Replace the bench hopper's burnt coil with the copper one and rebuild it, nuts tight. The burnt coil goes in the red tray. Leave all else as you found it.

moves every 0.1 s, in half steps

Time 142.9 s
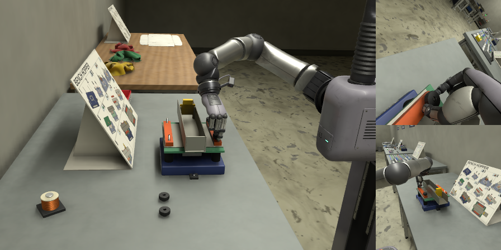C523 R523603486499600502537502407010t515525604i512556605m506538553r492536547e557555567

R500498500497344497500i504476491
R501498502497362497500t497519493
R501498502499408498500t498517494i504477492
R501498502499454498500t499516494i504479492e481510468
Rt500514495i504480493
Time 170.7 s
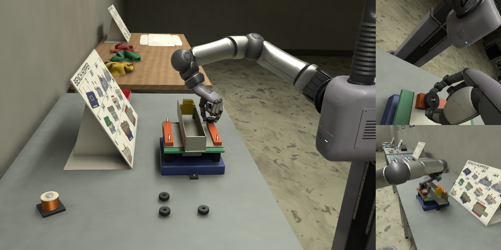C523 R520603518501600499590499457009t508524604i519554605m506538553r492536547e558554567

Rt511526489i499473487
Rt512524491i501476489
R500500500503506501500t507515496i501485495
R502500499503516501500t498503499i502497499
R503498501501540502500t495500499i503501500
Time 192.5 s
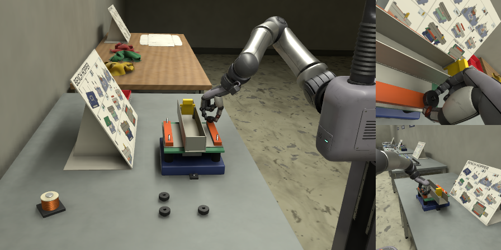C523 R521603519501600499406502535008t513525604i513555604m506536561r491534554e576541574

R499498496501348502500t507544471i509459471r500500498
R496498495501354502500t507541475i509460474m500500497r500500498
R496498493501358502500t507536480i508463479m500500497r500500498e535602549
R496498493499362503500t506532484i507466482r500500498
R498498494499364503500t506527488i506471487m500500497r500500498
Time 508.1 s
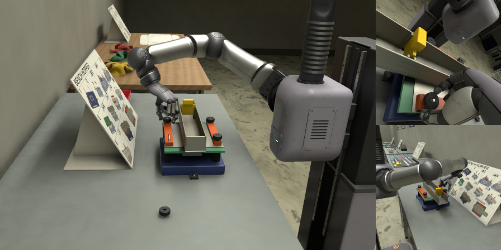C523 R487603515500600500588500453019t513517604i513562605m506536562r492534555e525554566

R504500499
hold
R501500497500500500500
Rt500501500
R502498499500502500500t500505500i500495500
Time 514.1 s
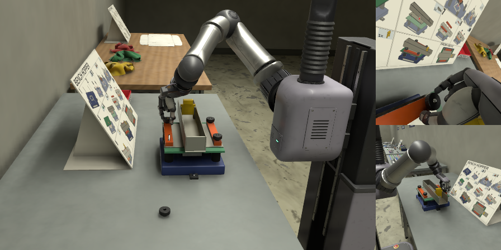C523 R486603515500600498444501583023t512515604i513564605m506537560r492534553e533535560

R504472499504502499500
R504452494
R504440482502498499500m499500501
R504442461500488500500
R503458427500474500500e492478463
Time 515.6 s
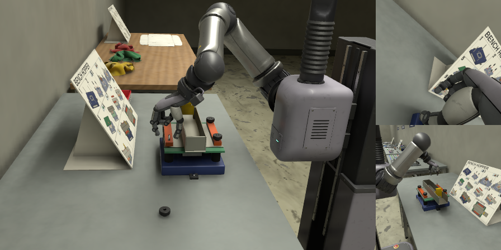C523 R488591458500600501404500528023t512515604i513564605m505537562r492534555e524528526

R505502370498452501500e482518422
R506510378498452501500e482522428
R504524391498452501500e482528439
R502544411500452500500e480534452
R500562430500452500500e476538466
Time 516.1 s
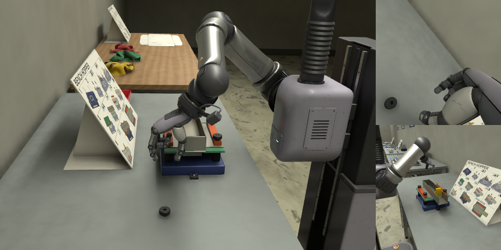C523 R489596435500600501400500493023t512515604i513564605m505537562r492534555e520533511

R501580451498452501500e471540482
R501590470498456501500e470542493
R502584487498464501500e473538501
R501566496500474500500
R502540499498484501500
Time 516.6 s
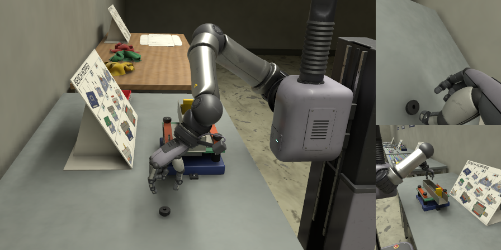C523 R489612430500600500406500467023t512515604i513564605m505537562r492534555e515541508

hold
hold
R502500499500500500500
hold
hold
R500510500
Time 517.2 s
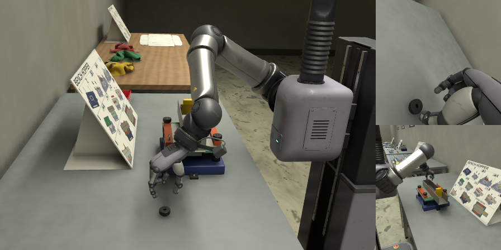C523 R489614430500600500406500465023t512515604i513564605m505537562r492534555e514542509

R499528503
R499542503
R499550503
R500548500
R500546500
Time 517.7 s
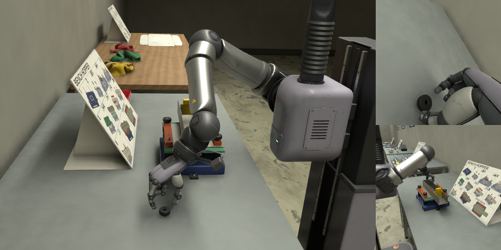C523 R489623430500600500406500465023t512515604i513564605m505537562r492534555e513545507

R502534499
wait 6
R500498500
hold
hold
Rt500505500i500495500
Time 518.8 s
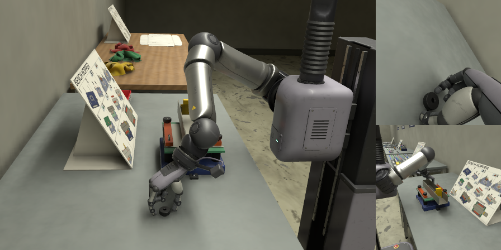C523 R489626430500600500406500465022t512515604i513564605m505537562r492534555e512546505

hold
hold
Rt500504500i500496500
Ri500496500
Rt500503500i500495500
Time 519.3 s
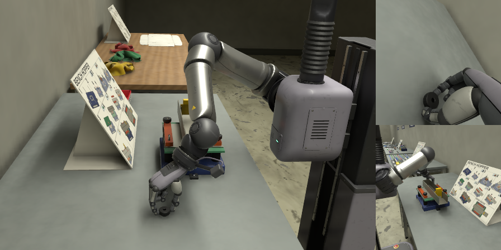C523 R489626430500600500406500465013t513521604i513558605m505537562r492534555e512546505

Rt500503500i500495500
Rt500501500i500498500
Rt501506499i501494498m500500499r500500499
R500500500t501510498i501490497m501500497r500500497
Rt501512496i501488496
Rt501514497i501488497m500500497
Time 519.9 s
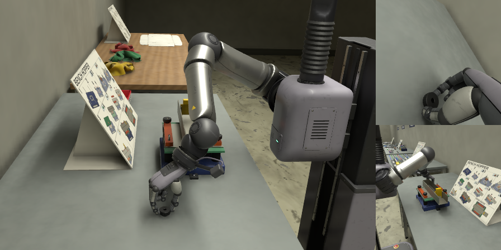C523 R489626430500600500406500465011t513522604i513555605m506537560r492534553e512546505

Rm500500497r500500498
Rr500500498
R502492499m500500497r500500498e497502505
R502472499e501494510
R502446499t501512496i502487496m500500497r500500498
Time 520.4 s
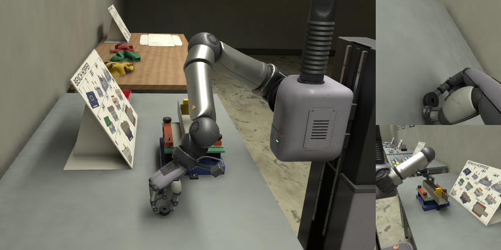C523 R489626430500600500406500465010t513523605i512556605m506537556r492534551e512546506

R500410500
R501386502
R501370510m500501498r500501498e524452541
R503374520500496500500e521458550
R502400531500486500500e512472561
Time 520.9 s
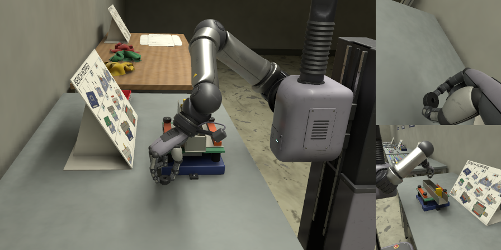C523 R489603431500600500406500465011t513523604i512555605m506538553r492535548e516538513

R501432535500474500500
R501460534500462500500t500512497r500501499
R501474529500454500500
R501482529500452500500
R502486531500452500500
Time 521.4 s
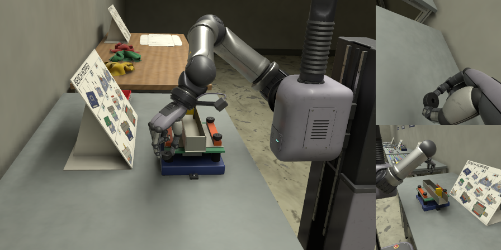C523 R489593438500600500419500442011t512522604i512555605m506538552r492536547e516537527

R501488534500452500500e489534563
R501492534500450500500e489538561
R501494535500450500500e488542559
R502496537500450500500e491542556
R502498539500452500500e492544553
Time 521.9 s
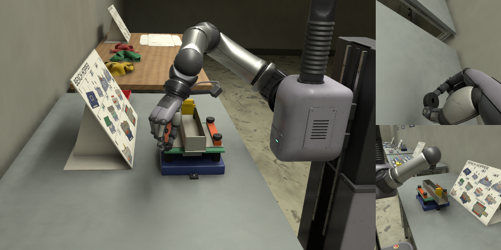C523 R489592445500600500441500419011t512522604i513555605m506538552r492536547e514544540

R501498542500450500500
R501498542500450500500
R501500542502450499500
R501500542502450499500
R501498542500450500500
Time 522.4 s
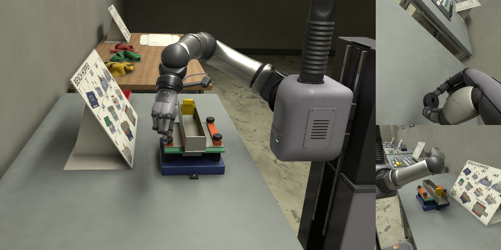C523 R489591454500600500473500404011t512522604i513555605m506538552r492536547e513553549

R501498542500452500500
R501500542500452500500e496540520
R501500542500450500500
R501500542500450500500
R501498542500450500500
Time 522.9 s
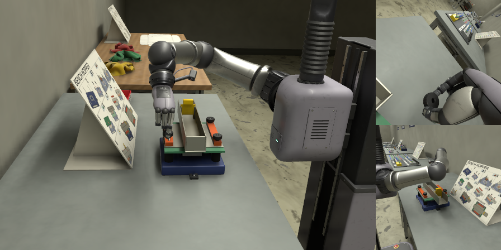C523 R489591464500600500512500401011t512522604i513555605m506538552r492536547e513561553

R503498541500450500500
R503498541500450500500t502513497
R501500542501452502500
R501500540501452502500
R501498540502452499500e494516494
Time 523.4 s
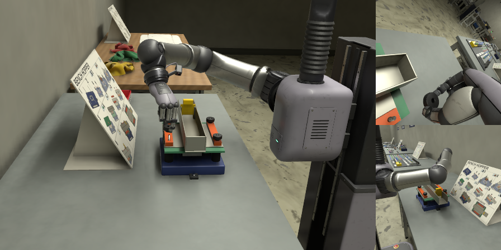C523 R489591473500600499546500411011t512522604i512555605m506538552r492536547e512564554

R502498539502450499500
R502500539502450499500
R503504535500450500500
R502510531500452500500
R503516522500452500500
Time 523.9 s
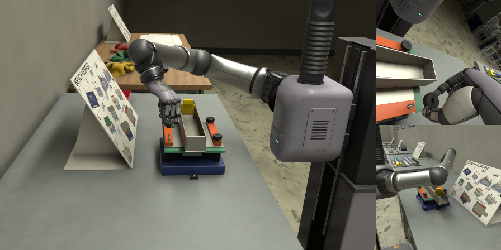C523 R489592481500600499575500433011t512522604i512555605m506538552r492536547e511567552

R503520514502454499500
R503522508502462499500
R501518504502472499500
hold
R502504499
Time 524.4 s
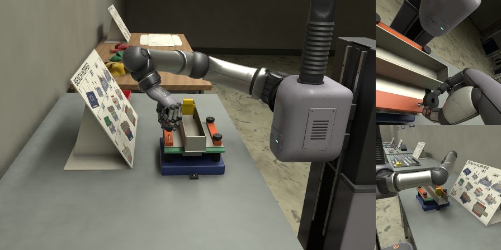C523 R489596484501600500589499454011t512522604i512555605m506538552r492536547e509568549

R501500497501498502500
R503500497
hold
hold
hold
hold
